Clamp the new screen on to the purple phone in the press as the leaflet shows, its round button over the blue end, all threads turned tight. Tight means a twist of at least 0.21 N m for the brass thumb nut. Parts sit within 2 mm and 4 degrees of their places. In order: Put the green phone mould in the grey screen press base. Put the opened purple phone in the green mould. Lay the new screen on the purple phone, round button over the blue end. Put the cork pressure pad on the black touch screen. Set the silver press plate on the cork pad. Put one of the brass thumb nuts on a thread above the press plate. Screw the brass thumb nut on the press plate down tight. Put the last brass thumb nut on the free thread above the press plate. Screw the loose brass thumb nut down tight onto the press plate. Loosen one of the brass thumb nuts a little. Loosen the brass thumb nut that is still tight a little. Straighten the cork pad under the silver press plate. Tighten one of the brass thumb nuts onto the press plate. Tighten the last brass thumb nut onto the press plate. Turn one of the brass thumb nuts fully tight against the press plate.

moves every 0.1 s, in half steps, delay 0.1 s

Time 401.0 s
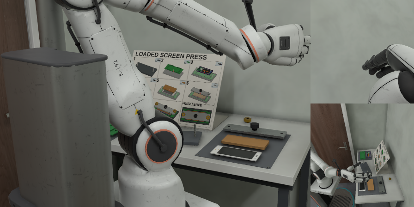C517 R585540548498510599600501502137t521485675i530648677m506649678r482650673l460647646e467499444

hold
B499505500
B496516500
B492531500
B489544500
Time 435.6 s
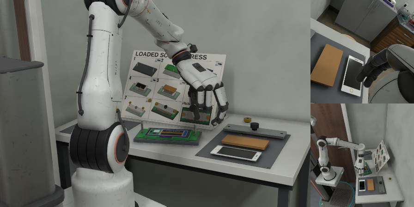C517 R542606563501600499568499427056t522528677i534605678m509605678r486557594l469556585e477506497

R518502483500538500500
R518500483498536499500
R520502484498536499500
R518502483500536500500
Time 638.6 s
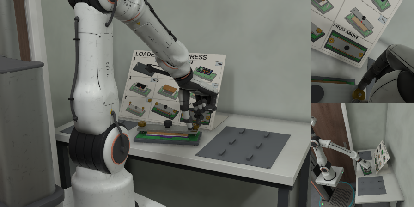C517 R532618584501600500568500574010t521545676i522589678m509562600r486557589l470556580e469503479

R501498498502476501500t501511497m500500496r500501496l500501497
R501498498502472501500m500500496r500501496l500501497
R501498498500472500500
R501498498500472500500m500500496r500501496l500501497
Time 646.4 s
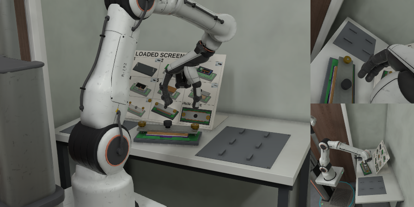C517 R519599588499600499423500564080t521515676i533614678m509618678r486557594l470555584e484507495

R465494503503536499500t500510500i500488500m500488500
R465494505503536499500t500510500i500495500m500488500
R464496507503538499500t500509500i500495500m500496500
R465498505503538499500t500508500m500496500
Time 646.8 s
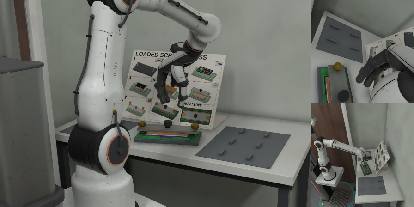C517 R513598589499600499441500580056t521526677i533602678m509604678r486557594l470555584e477504488

R465498505503536499500t500501500i500496500m500499500
R465498505503536499500t500499500i500499500
R465500505503536499500t500501500i500499500
R464502507503538499500t501506499i500498499m500498499r500500499l500500499
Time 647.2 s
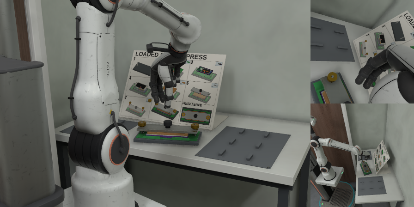C517 R505598591500600499466501594048t521531677i533599678m509601678r486557594l470555584e469503479

R464504507503538499500t500502500i500501500m500499500r500500501l500500501
R466508506502536501500t500502500i500499500r499500500l501500500
R467510504500534500500t500505499i500498500m500498500r500500497l501501498
R469510504501532498500t500500501i500501500m500500501r500500499l501500500
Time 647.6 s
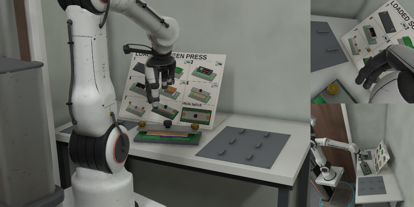C517 R497600593499600500498500600044t521534676i533598678m509600677r486557594l470555584e465503470

R471512505501532498500t500498500r500500501l500500501
R475514504501530498500
R475520504503528499500t500499500
R471534505502522501500
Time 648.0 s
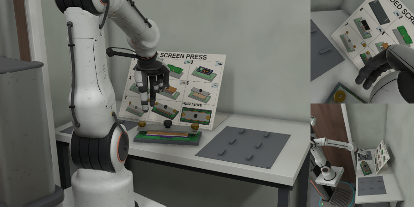C517 R491603594500600500519500598045t521534676i533599678m509600678r486557594l470556585e464503467

R473546506500516500500
R484544503
R494534500500502500500
R499516497
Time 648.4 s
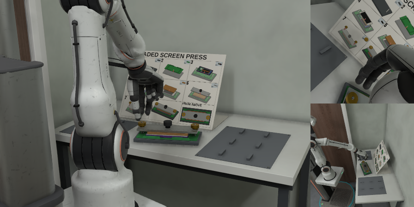C517 R486611595501600500531500595045t521534677i533599678m509600678r486557594l470556585e466503470

hold
hold
hold
hold
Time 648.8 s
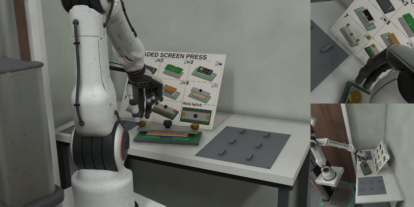C517 R486614595501600500531500595045t521534677i533599678m509600678r486557594l470556585e466503471

hold
R503498499
R505500497
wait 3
R501504498
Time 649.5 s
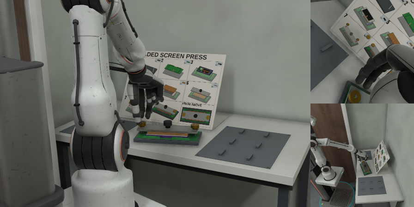C517 R486614595501600500531500595045t521534677i533599678m509600678r486557594l470556585e466503471

R501512498
R501516498
R500514500
R501510498
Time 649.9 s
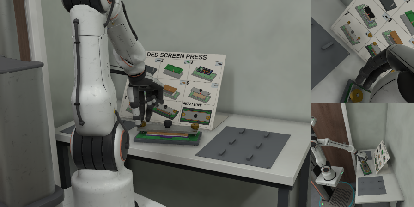C517 R486617595501600500531500595045t521534677i533599678m509600678r486557594l470556585e466503473

R501506498
R501502498
hold
hold
Rt500503500i500498500m500496499
